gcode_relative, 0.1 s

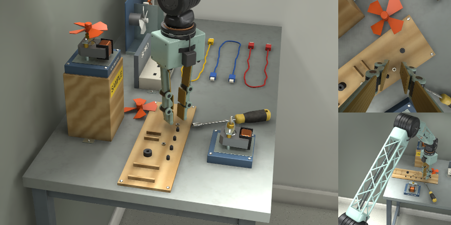R 835 -356 45, 0 0 -100, -70 -71 0, 32. Camera 623 938 841, 15 -84 -52, -98 -19 2

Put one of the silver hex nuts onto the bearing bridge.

G91 G1 X-0.6 Y0.3 Z-5.5 A0.0 B0.0 C0.0 S18.4
